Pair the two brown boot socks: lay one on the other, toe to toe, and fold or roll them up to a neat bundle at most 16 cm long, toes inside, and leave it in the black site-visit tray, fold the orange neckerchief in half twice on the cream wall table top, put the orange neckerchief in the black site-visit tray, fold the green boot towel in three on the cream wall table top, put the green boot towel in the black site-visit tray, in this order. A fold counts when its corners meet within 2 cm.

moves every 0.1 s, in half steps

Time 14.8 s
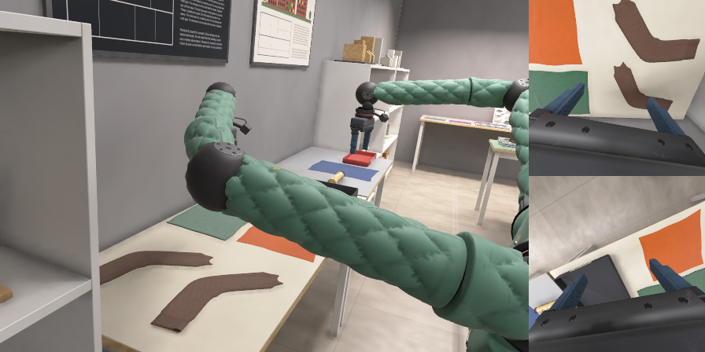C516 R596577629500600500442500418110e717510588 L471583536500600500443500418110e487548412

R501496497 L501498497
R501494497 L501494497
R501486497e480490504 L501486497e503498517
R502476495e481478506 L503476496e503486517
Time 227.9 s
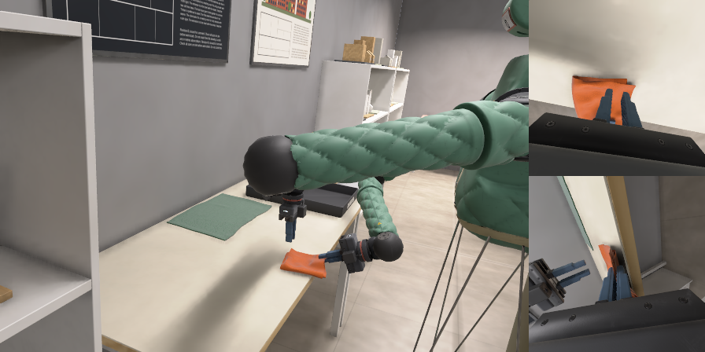C516 R556650544416543533538590479003e620603648 L532640552505600498540500592017e510547435

R493464504495500487500 L451466457502508503500
R488448507493500479500 L436456442502508503500
R485442511491500475500e490464526 L430454436502510503500e511464434
R484434511489500472500e487458526 L428452437502510503500e512464439
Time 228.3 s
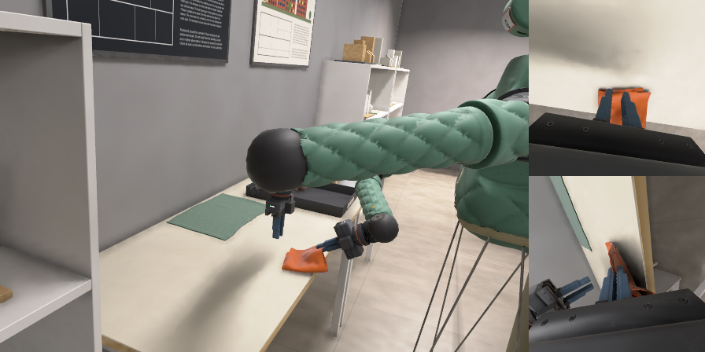C516 R554641545423556530550583475003e618598651 L518632541503600499545500589017e512540421

R481430515490500469500e487458526 L430454440502512503500e514468444
R477428520489500467500e488458523 L443464456502522503500
R476428523488500466500e486456524 L458474473499532503500
R476426527488502466500e486454524 L469480485499538503500
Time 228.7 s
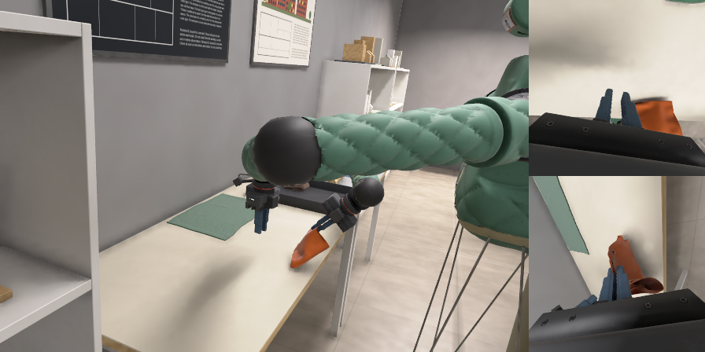C516 R548626549439575525568566468003e616589657 L505624531501600500559500580017e515533411

R479430532489502465500 L478484494501538502500
R480432546490500466500 L485486497500536500500
R483434560489500467500 L486488499500538500500
R492444571489502472500 L487490501501536502500
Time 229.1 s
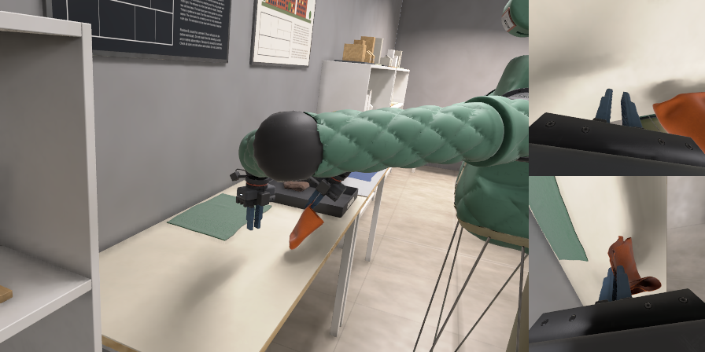C516 R544611559460590518582544463003e616579663 L500622530501600500580499560017e515531409

R496452580491500475500 L487490501501536502500
R500458587491500480500 L489490501500538500500
R504466589492500482500 L490490503500536500500
R508470596494500485500 L490492503500538500500e494496517
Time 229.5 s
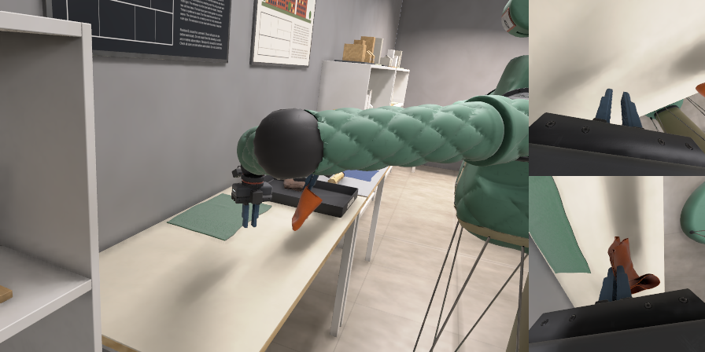C516 R543603577475596511588527461003e625571674 L497621530500600501593499536017e515530409

R510476595495500487500 L490492503500538500500e494496517
R513482593496500489500 L490492503501536502500e494498517
R515484597497502490500 L490494503501536502500
R518488598496502493500 L492492502498538501500
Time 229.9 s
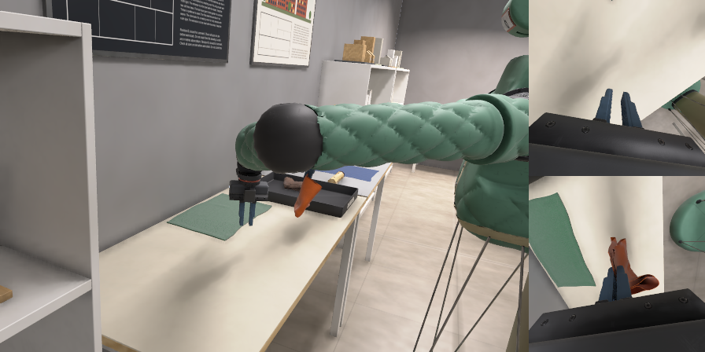C516 R546599598484598508590518459003e640565684 L495620531500600501600500509017e515529410

R520490597497500495500 L491490505498538501500
R524496597e570472534 L491492505500536500500
R522498593501500497500 L493494504500536500500
R523496595500500496500 L493494504500538500500
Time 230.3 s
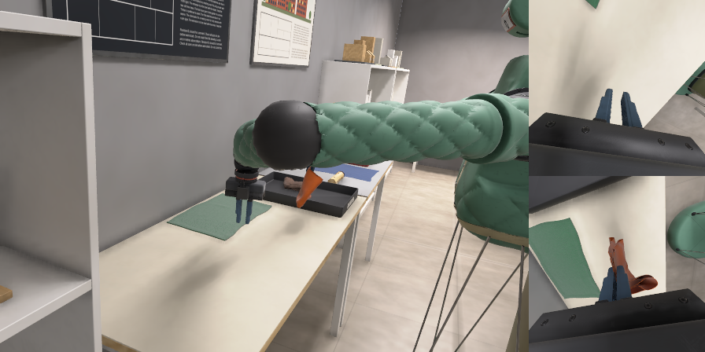C516 R550598619486599507590515459003e656559692 L493619532500600500598500481017e514528412

R523496595498500497500 L491494505500538500500
R522498593 L491494505500536500500
R521498591499500498500 L493494504500536500500e493498520
R523496590 L493494504500536500500e493496520
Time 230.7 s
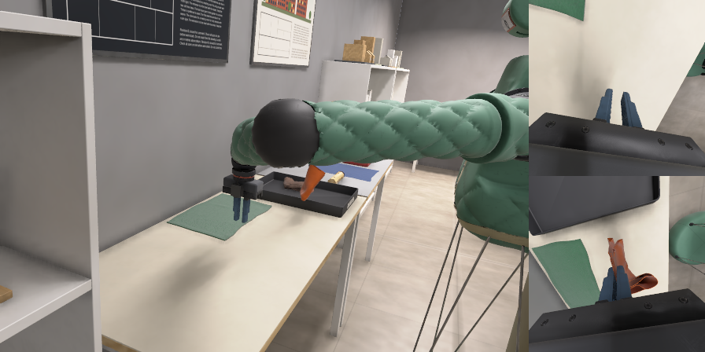C516 R555598639488599505590513459003e672554697 L490618533500600500589500454017e514527413

R523498590500500496500 L493494504500536500500
R523498590 L492494502500536500500
R521498591 L492494502500536500500
R522496589499500498500 L492494502500536500500
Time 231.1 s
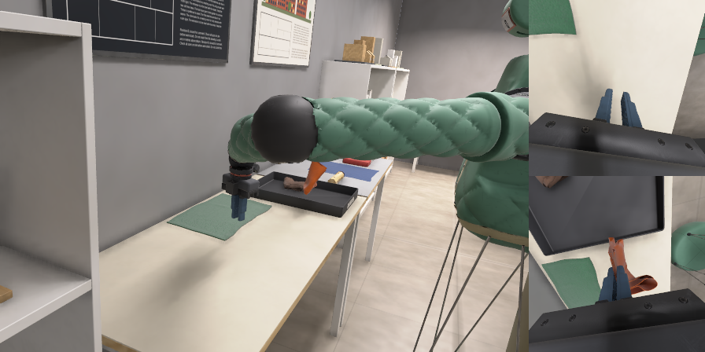C516 R560598660490599505591511459003e685550699 L488617535500600500573500431017e513526415

R522496589 L492494502502538499500
R521498591499500498500 L492494502502538499500
R520500590500502496500e518486504 L492496502501536502500
R519502588 L490496503501538502500e493496520
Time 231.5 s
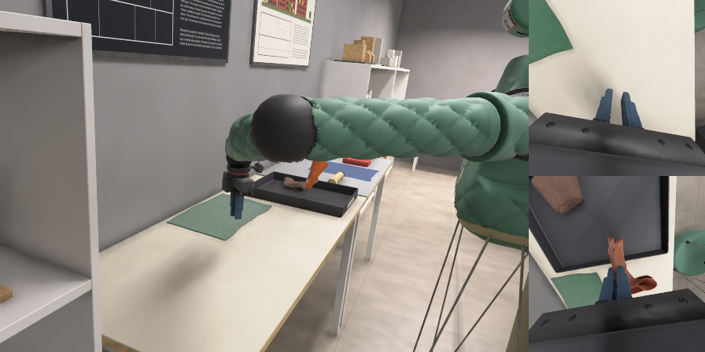C516 R564599680493600503591508459003e694545701 L487617536500600500551500414017e513526416

R517504584e512496500 L490494503500538500500
R516508583499500498500e509496500 L492492502500536500500e494502522
R517508580e502496499 L493492504500536500500
R515514576e497506499 L493500499500538500500
